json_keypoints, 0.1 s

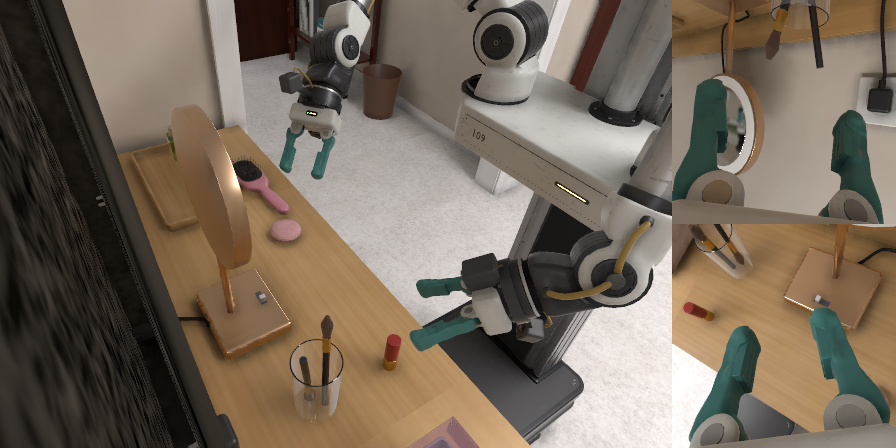R 502 -157 251, 57 47 -67, 63 -78 -1, 36. L 504 143 224, 63 -54 -55, 71 69 13, 72. Camera 781 359 644, -42 -63 -66, -85 53 4
{"right": {"points": [433.9, -213.5, 331.7, 484.8, -135.6, 251.1, 519.7, -178.7, 250.5]}, "left": {"points": [428.5, 208.0, 290.1, 537.1, 174.7, 229.8, 471.9, 110.9, 217.9]}}

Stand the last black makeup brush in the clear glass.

{"done": true}
